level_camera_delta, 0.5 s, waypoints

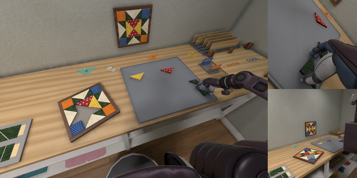R 407 499 379, 0 100 0, -49 0 87, 54, tips 13 6 105, 20 73 105, 5 72 105, -8 34 55, -18 33 49. Base. Head -17 52. Camera 516, 0 78 62, 100 0 0

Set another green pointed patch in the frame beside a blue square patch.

R501480500500500500486t500507500i500492500m500493500r500500500l500500500 B500500500
